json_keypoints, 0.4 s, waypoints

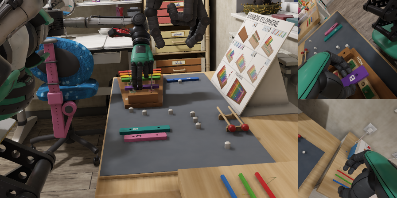R 505 -261 299, 0 0 -100, 100 0 0, 36, tips 15 21 124, 24 73 125, 6 72 125, -10 40 66, -21 39 60. L 437 355 58, -1 0 -100, 5 100 0, 23, tips 16 -28 124, 23 -67 125, 6 -66 125, -10 -42 56, -22 -42 51. Camera 434 -939 403, 3 96 -29, 100 -4 -5
{"right": {"points": [505.0, -260.9, 418.8, 476.8, -260.9, 298.8, 533.0, -260.9, 298.7], "thumb": [15.2, 21.2, 124.1], "index": [23.7, 72.6, 125.1], "middle": [6.0, 72.1, 124.9], "ring": [-9.9, 39.9, 66.4], "little": [-21.4, 39.5, 59.6]}, "left": {"points": [438.7, 355.6, 178.1, 438.1, 377.1, 58.0, 436.1, 333.6, 58.2], "thumb": [15.7, -28.3, 123.9], "index": [23.3, -67.1, 125.1], "middle": [6.5, -66.5, 124.6], "ring": [-10.0, -42.0, 56.0], "little": [-21.9, -41.7, 50.9]}}

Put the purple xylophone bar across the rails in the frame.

{"right": {"points": [505.0, -261.1, 418.7, 476.9, -261.0, 298.7, 533.0, -261.0, 298.7], "thumb": [15.2, 21.7, 124.3], "index": [23.6, 71.9, 125.2], "middle": [6.0, 71.8, 125.1], "ring": [-10.0, 40.0, 66.0], "little": [-21.0, 39.7, 59.7]}, "left": {"points": [439.1, 355.8, 178.2, 438.6, 376.9, 58.1, 436.5, 334.0, 58.3], "thumb": [15.6, -27.2, 124.0], "index": [23.4, -68.1, 125.1], "middle": [6.3, -67.5, 124.8], "ring": [-10.0, -41.2, 56.0], "little": [-21.2, -40.8, 51.6]}}
